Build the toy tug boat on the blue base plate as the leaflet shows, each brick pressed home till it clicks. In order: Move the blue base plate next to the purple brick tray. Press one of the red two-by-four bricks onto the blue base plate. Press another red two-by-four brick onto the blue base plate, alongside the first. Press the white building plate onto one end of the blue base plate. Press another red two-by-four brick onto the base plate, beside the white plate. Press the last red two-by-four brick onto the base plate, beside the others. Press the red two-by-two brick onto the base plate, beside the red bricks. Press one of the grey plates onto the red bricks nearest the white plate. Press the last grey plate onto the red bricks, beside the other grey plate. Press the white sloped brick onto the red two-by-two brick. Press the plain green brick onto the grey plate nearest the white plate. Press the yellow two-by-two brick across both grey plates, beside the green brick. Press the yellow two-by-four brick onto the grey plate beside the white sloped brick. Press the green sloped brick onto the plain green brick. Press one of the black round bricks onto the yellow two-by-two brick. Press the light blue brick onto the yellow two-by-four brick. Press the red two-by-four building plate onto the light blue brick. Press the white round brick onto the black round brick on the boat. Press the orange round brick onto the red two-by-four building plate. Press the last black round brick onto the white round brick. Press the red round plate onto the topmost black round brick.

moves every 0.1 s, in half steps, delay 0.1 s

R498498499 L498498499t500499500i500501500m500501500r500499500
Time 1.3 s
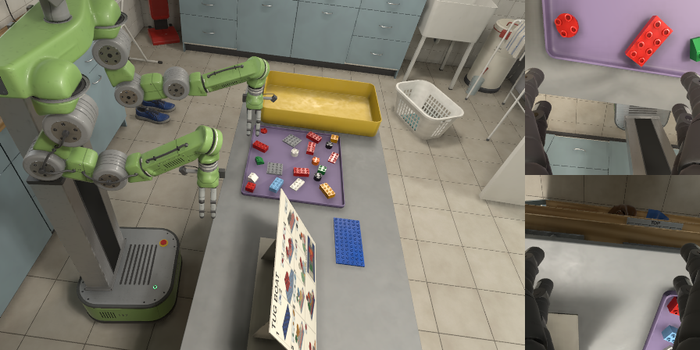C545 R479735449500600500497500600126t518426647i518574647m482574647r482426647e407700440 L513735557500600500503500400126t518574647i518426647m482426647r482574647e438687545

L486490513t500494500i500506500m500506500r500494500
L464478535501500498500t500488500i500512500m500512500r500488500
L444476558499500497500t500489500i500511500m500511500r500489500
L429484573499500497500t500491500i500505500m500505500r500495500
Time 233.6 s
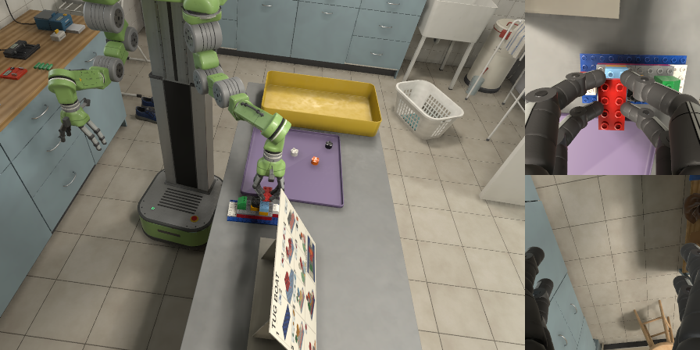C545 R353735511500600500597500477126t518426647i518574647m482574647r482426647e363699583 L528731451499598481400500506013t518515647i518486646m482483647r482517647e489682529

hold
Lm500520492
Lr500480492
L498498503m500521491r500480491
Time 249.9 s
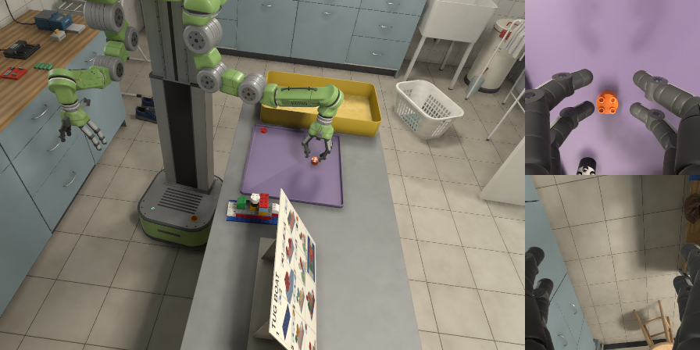C545 R353735511500600500597500477126t518426647i518574647m482574647r482426647e363699583 L579744522493598482405499532038t518527647i518473647m482473647r482527646e510694557

L503510506
L499500502
hold
L499498502
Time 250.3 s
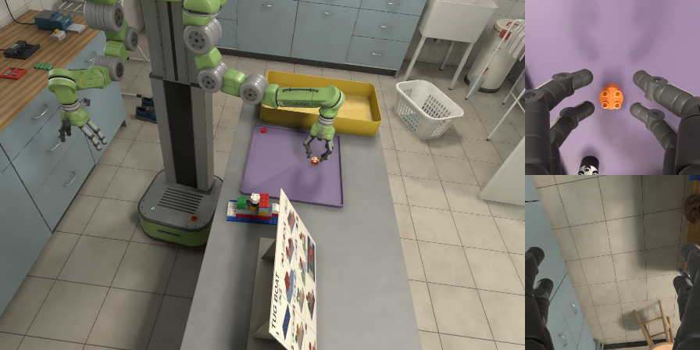C545 R353735511500600500597500477126t518426647i518574647m482574647r482426647e363699583 L580746523494598482405500532038t518527647i518473647m482473647r482527646e512695558

L499502502t500496500i500503500m500503500r500498501
L499520502t500491500i500509500m500509500r500492501
L499536502498500499500t500488500i500512500m500512500r500488500
L499530502t500497499i500505499m500505499r500495499e502522501
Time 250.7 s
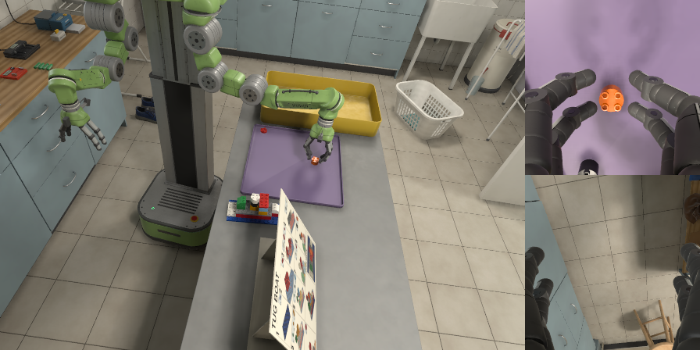C545 R353735511500600500597500477126t518426647i518574647m482574647r482426647e363699583 L580749523494598482405500532027t518521647i518478647m482478647r482523647e511696558

L499516502t500493498i500510497m500510497r500490497e502514501
L499504502t500498500i500503500m500503500r500496500e503504499
Lt500496499i500504499m500505499r500495499e503500499
Lt500495499i500506498m500510497r500490497
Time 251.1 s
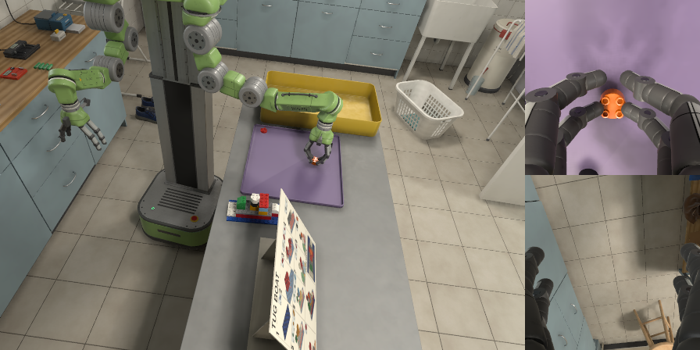C545 R353735511500600500597500477126t518426647i518574647m482574647r482426647e363699582 L581752523494598482405500532012t518514646i518486646m482483647r482518647e511699558

Lt500494497i500509496m500512495r500488495
hold
Lt500504502i500494503m500502500r500497500
Li500492504r500496500
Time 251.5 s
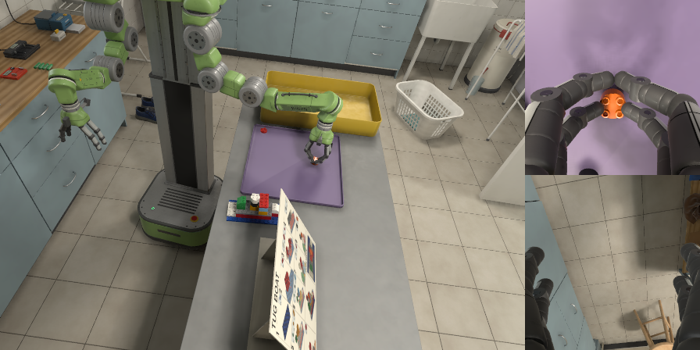C545 R353735511500600500597500477126t518426647i518574647m482574647r482426647e363699582 L581752523494598482405500532000t518509644i518494643m482484646r482518646e511699558

Lm500503500r500495500
hold
Lr500494499
L497500501499502502500m500504499
L493482496499504502500r500493499
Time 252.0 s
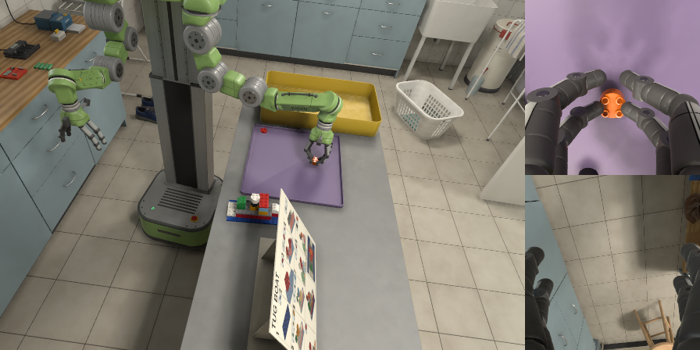C545 R353735511500600500597500477126t518426647i518574647m482574647r482426647e363699582 L581752523494598482405500532012t518514647i518486646m482483647r482517647e511698558

L485462487500508500500m500505499
L467450465498518499500m500506498r500493498
L449454444498530499500
L440464436500536500500m500507497r500493497
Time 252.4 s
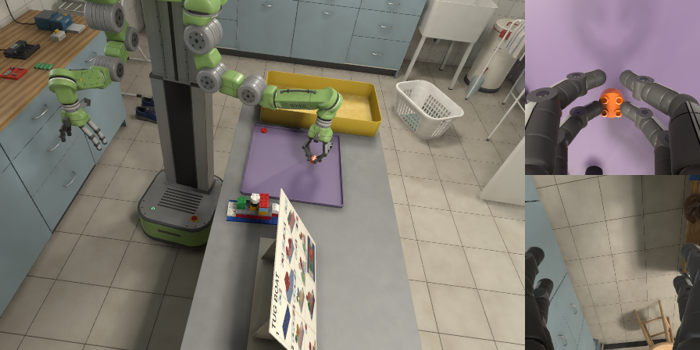C545 R353735511500600500597500477126t518426647i518574647m482574647r482426647e363699582 L576744517492598482409501542012t518514647i518486647m482483648r482516648e510696557

L439472433501538503500m500508497e484490468
L442476433501538503500r500492497
L442478433499536502500m500509497r500492497
L441478434499536502500
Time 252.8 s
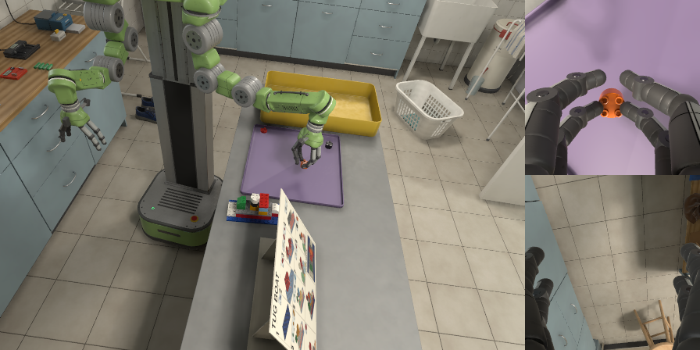C545 R353735511500600500597500477126t518426647i518574647m482574647r482426647e363699582 L563738502488598485424500565012t518514647i518486647m482483647r482516648e505693550

L440476436499536502500m500510497r500491496
L440474436500536500500
L441476434498538499500m500511496
L442478435499536502500r500490496
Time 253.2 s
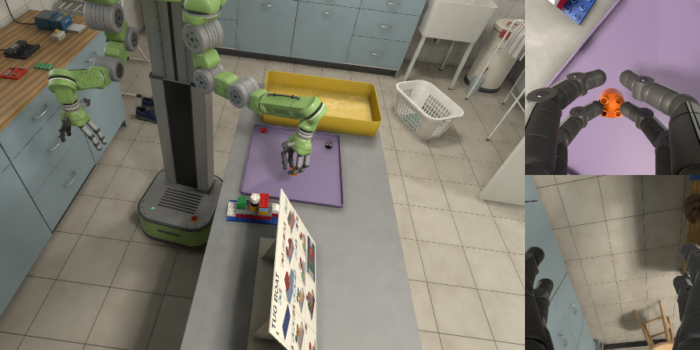C545 R353735511500600500597500477126t518426647i518574647m482574647r482426647e363699583 L550734488484598489445500584012t518514647i518486647m482483648r482516647e501690543

L442478435499536502500m500512496
L442476435499536502500m500512495e486468460
L441476437500536500500m500513495r500489495e486466460
L443476438498536499500
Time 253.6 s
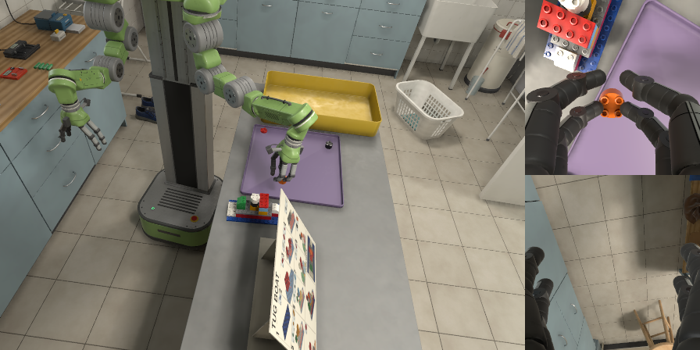C545 R353735511500600500597500477126t518426647i518574647m482574647r482426647e363699583 L537729473481598494470500595012t518514647i518486647m482483647r482517647e499684534

L443478438497536501500m500513495r500488495
L447482440497534501500
L453488448500530500500m500514494r500487495
L469498466500520500500
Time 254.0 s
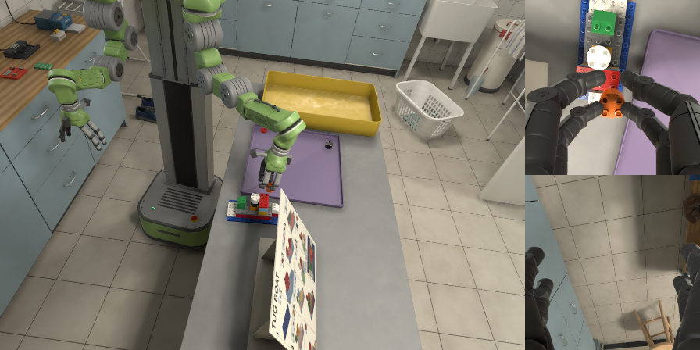C545 R353735511500600500597500477126t518426647i518574647m482574647r482426647e363699583 L525726460480598499496500600012t518514647i518486647m482483647r482517647e496678525

L482506483498510499500m500515494r500486495
hold
L497498501m500516494r500485495
Lm500516493r500485494
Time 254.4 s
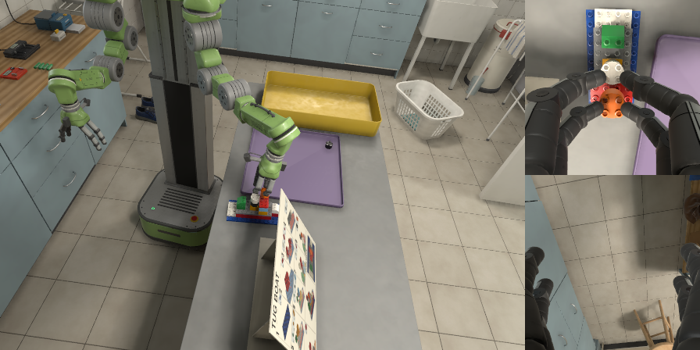C545 R353735511500600500597500477126t518426647i518574647m482574647r482426647e363699583 L522727456481598501504500600012t518514647i518486647m482483647r482517647e494678521

Lr500484494
Lm500517493
L499504502499500502500r500483493
L501510503
L503514504r500482493
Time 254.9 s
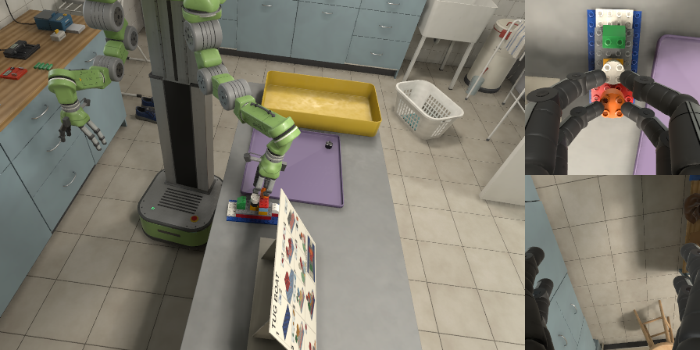C545 R353735511500600500597500477126t518426647i518574647m482574647r482426647e363699583 L522727455480598500504501600012t518514647i518486647m482484647r482517647e494678521

L501514503m500518493
L496512503m500518492r500481492
L494512503
L494512503m500519492r500480492
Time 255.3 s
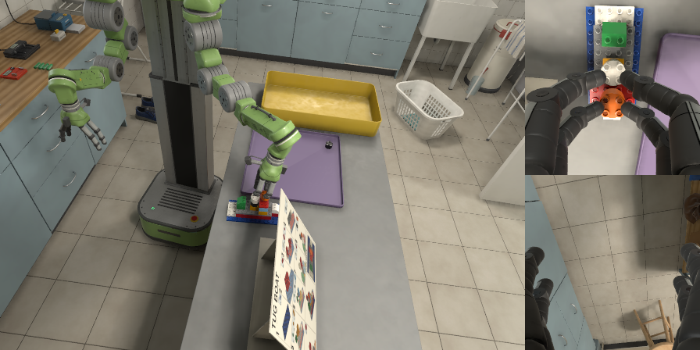C545 R353735511500600500597500477126t518426647i518574647m482574647r482426647e363699583 L522730455480598500504501600012t518514647i518486647m482484647r482517647e495680521

L496510503
L499506502r500479491
Lm500520491
Lr500478491
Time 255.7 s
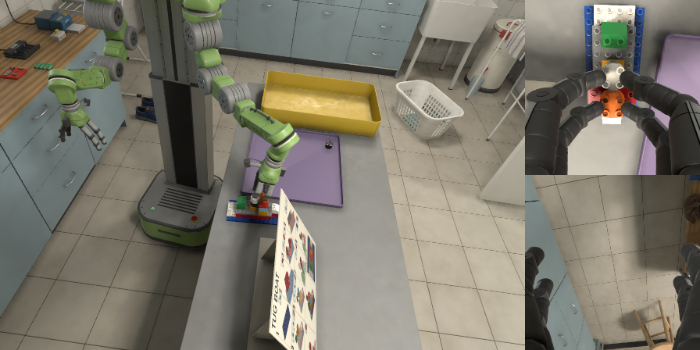C545 R353735511500600500597500477126t518426647i518574647m482574647r482426647e363699583 L522733455480598500504501600012t518514647i518486647m482484647r482517647e494682521

hold
Lm500521491r500477490
L498506503
L498516503r500476490
L498520503m500522490
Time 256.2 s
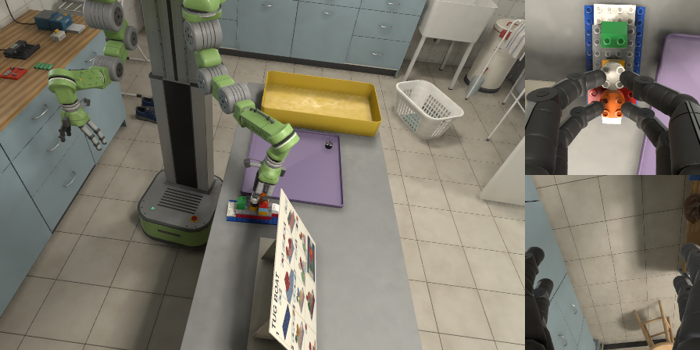C545 R353735511500600500597500477126t518426647i518574647m482574647r482426647e363699583 L522733455480598500504501600012t518514647i518486647m482484647r482517647e494682521

L498520503r500476489
L499524502r500475489
L499528502m500523489
L499528502m500524489
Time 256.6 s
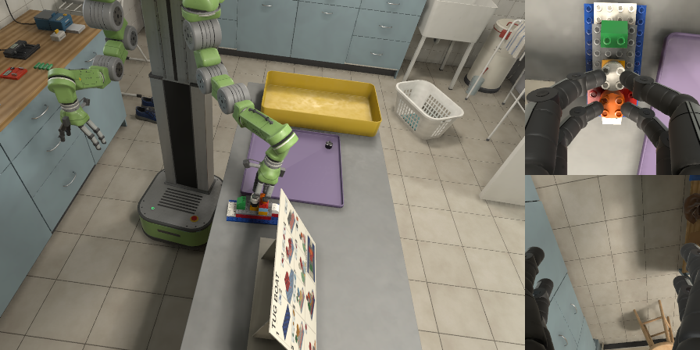C545 R352735512500600500597500477126t518426647i518574647m482574647r482426647e363699583 L522734456481598499503502600012t518514647i518486647m482483647r482517647e494683521

Lr500474489
L499522502
L499514502m500525489r500473489
L499506502m500526489
L499500502
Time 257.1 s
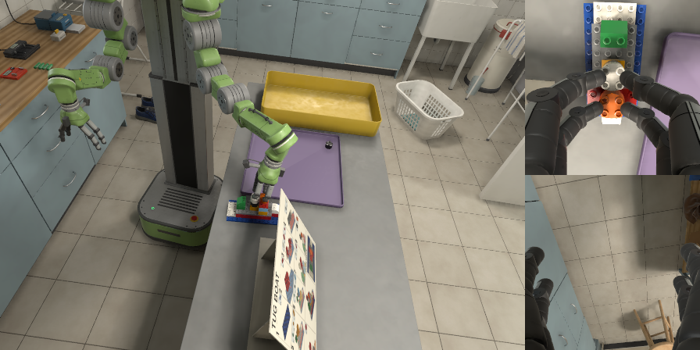C545 R352735511500600500597500477126t518426647i518574647m482574647r482426647e363699583 L522734456482598499503501600012t518514647i518486647m482483647r482517647e494683521

L499498502r500472488
Lm500526488
Lm500527487
Lr500472487
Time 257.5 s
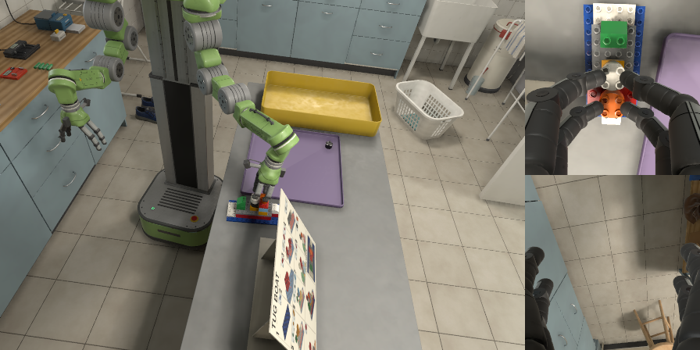C545 R353735511500600500597500477126t518426647i518574647m482574647r482426647e363699583 L522734455480598500503501600012t518514647i518486647m482483647r482516647e494682521

Lt500502500i500498500m500526487r500473487
Lt500508500i500493500m500521488r500479488
L498498503t500513500i500487500m500514490r500485490
L498496503t500516500i500483500m500507492r500493492
Lt500516500i500483500m500500495r500501495
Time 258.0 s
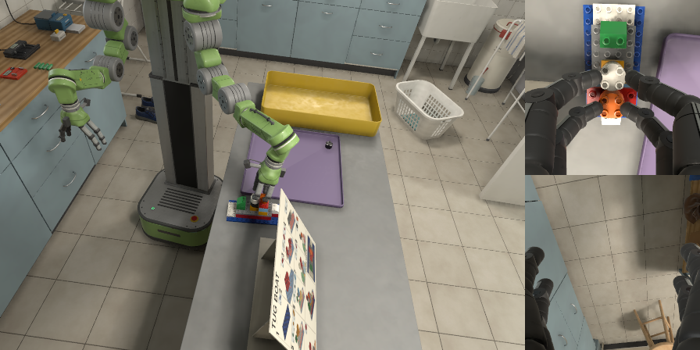C545 R353735511500600500597500477126t518426647i518574647m482574647r482426647e363699583 L522734455480598500504501600026t518522647i518480647m482482646r482516646e494683521

L498492503i500488500m500496497r500505497
Lm500493499r500508499
Lm500485504r500516504
Lm500485505r500516505
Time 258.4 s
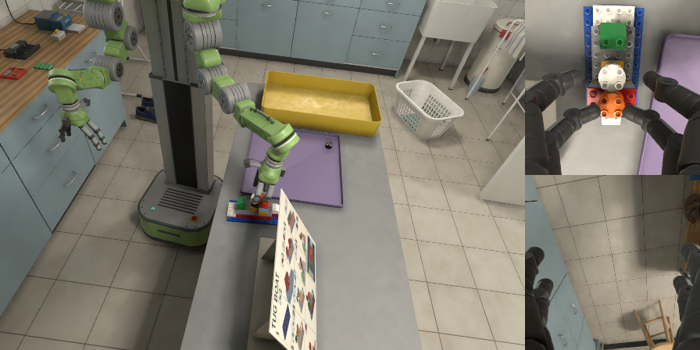C545 R353735511500600500597500477126t518426647i518574647m482574647r482426647e363699583 L522733456480598500504501600058t518537647i518464647m482479642r482521642e494682521

Lm500488504
Lr500506501
L499496502t500498500i500502500m500502500r500498500
L502482508t500495500i500505500m500505500r500495500
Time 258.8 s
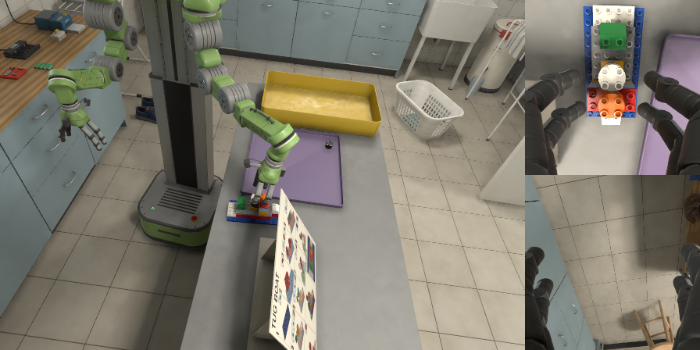C545 R353735511500600500597500477126t518426647i518574647m482574647r482426647e363699583 L522733456480598500504501600059t518537647i518463647m482464647r482536647e494682521

L509464517500498500500t500495500
L528468541500494500500t500495500i500505500m500505500r500495500e511494522
L545482567500490500500t500495500i500505500m500505500r500495500
L556498580500488500500t500495500i500505500
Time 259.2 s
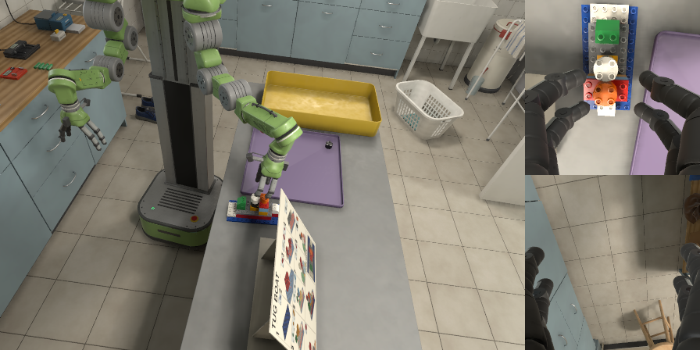C545 R353735511500600500597500477126t518426647i518574647m482574647r482426647e363699583 L525728459480598499502501600049t518532647i518467647m482469647r482531647e495680523

L560506585500488500500t500496499i500506499m500506499r500494499
L560512585502488501500t500499500i500501500m500501500r500499500
L559514582502488501500i500501500
L558514581503488499500
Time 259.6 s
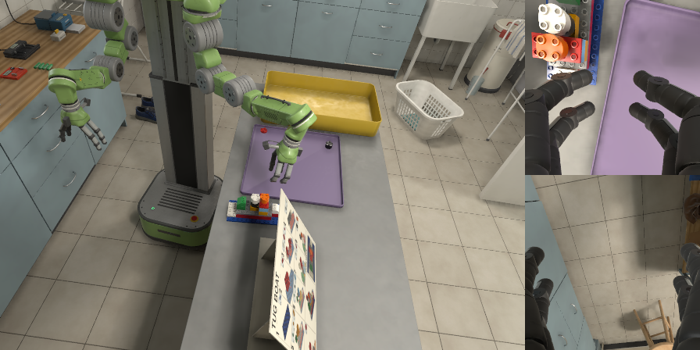C545 R353735511500600500597500477126t518426647i518574647m482574647r482426647e363699583 L538729477480598497492501600038t518527646i518473646m482474646r482526646e499682534

L558512581501488498500
L559512584501486498500
L559514584500486500500
L561512583500488500500
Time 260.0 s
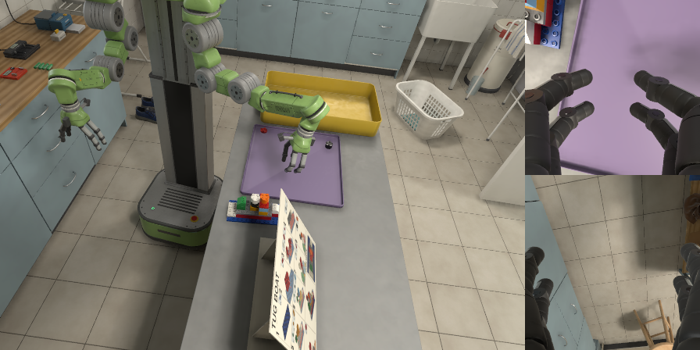C545 R353735511500600500597500477126t518426647i518574647m482574647r482426647e363699583 L551732494481598496482501598039t518528647i518473646m482473647r482527647e503685543

L561512583503488499500
L559512582503488499500
L558512581501488498500e528500532
L558512581501488498500e531498531
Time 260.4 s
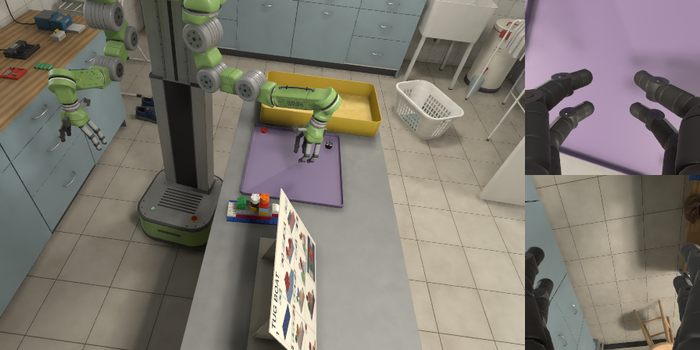C545 R353735511500600500597500477126t518426647i518574647m482574647r482426647e363699583 L565736512480598494473500596039t518528647i518473646m482473647r482527647e509686550

L559510584501488498500
L559512584501488498500
L559512582499486497500
L559512582499486497500
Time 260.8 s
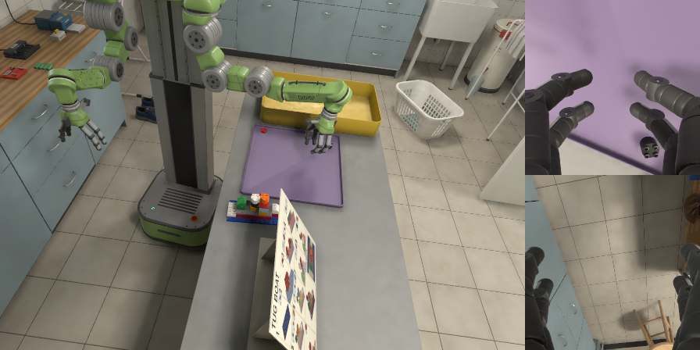C545 R353735511500600500597500477126t518426647i518574647m482574647r482426647e363699583 L578739529481598493465500594039t518528647i518473646m482473647r482527647e517685557

L559512582501488498500
L556514575501488498500
L549516567501490498500
L533518546502494497500
